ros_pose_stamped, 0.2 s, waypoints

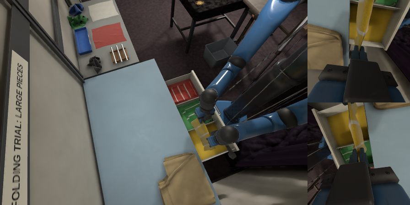R 484 -6 972, 4 24 -97, 98 -19 0, 10. L 508 127 968, -1 0 -100, -98 19 1, 6. Base. Camera 831 104 1826, -16 -38 -91, -89 46 -4
right_pose: {position: {x: 0.4836, y: -0.0062, z: 0.9718}, orientation: {x: -0.765, y: -0.632, z: -0.094, w: 0.080}}
right_gripper: {position: 0.0102}
left_pose: {position: {x: 0.5083, y: 0.1269, z: 0.9681}, orientation: {x: 0.637, y: -0.771, z: -0.002, w: 0.002}}
left_gripper: {position: 0.0060}
base: {forward: 0.0000, left: 0.0000, turn_left: 0.000}

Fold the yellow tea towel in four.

right_pose: {position: {x: 0.4833, y: -0.0070, z: 0.9721}, orientation: {x: -0.766, y: -0.631, z: -0.094, w: 0.079}}
right_gripper: {position: 0.0057}
left_pose: {position: {x: 0.5078, y: 0.1260, z: 0.9685}, orientation: {x: 0.637, y: -0.771, z: -0.003, w: 0.001}}
left_gripper: {position: 0.0000}
